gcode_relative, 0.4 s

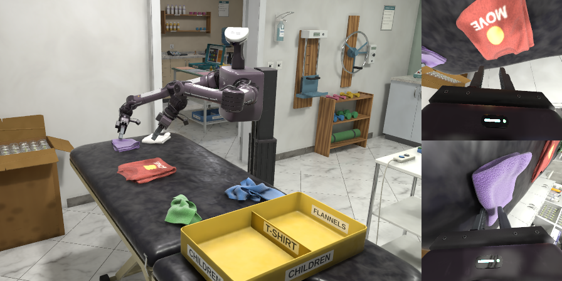R 694 -268 873, 23 76 -61, -19 65 73, 26. L 537 194 1020, 55 -13 -82, 22 98 0, 34. Base. Camera 724 1973 1576, -24 -92 -31, -97 25 2

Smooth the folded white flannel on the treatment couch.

T1 G91 G1 X-0.5 Y-14.6 Z14.4 A0.0 B0.0 C0.0 S29.1
